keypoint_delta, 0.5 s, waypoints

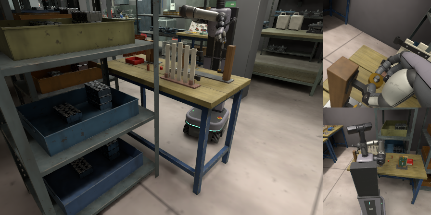R 418 222 1367, 34 89 -32, -69 0 -73, 11, tips 14 22 90, 15 54 92, 6 37 56, -9 35 50. Base. Camera 1273, 0 46 89, 100 -1 0

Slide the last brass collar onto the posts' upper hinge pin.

R500533500497499497504499504t500501499i500497499m500500500r500500500
